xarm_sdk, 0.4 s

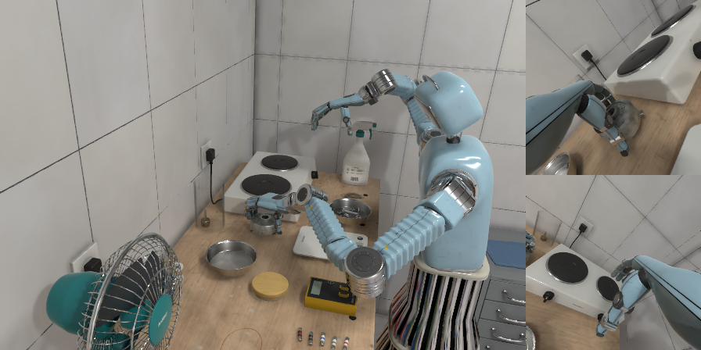R 430 -240 283, 0 0 -100, 98 -18 0, 108, tips 16 23 126, 25 155 127, 7 155 127, -11 156 122, -28 156 103. L 588 78 48, 12 -7 -99, -87 48 -14, 98, tips 16 -30 127, 25 -145 127, 6 -145 127, -12 -138 122, -27 -139 106. Camera 302 1307 777, 22 -89 -41, -97 -25 3
right.set_servo_cartesian([430.1, -239.7, 283.3, -179.9, 0.1, 79.9])
right.set_gripper_position(850)
right.move_thumb(16.1, 22.8, 126.3)
right.move_index(24.9, 155.2, 127.3)
right.move_middle(6.5, 155.1, 127.3)
right.move_ring(-11.4, 155.8, 122.5)
right.move_little(-28.0, 155.9, 103.0)
left.set_servo_cartesian([588.3, 78.1, 48.4, -172.0, -0.1, -118.9])
left.set_gripper_position(774)
left.move_thumb(16.5, -30.4, 127.3)
left.move_index(24.9, -145.3, 126.8)
left.move_middle(6.1, -145.0, 126.9)
left.move_ring(-11.9, -138.5, 122.0)
left.move_little(-27.4, -139.5, 105.9)

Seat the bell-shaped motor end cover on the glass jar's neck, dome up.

right.set_servo_cartesian([430.0, -239.9, 283.4, -179.9, 0.1, 79.9])
left.set_servo_cartesian([611.1, 77.7, 143.5, -172.2, 0.2, -104.4])
left.set_gripper_position(659)
left.move_thumb(15.8, -42.0, 128.7)
left.move_index(23.9, -132.6, 128.9)
left.move_middle(6.3, -136.8, 127.8)
left.move_ring(-11.6, -136.4, 122.2)
left.move_little(-27.2, -138.6, 105.7)
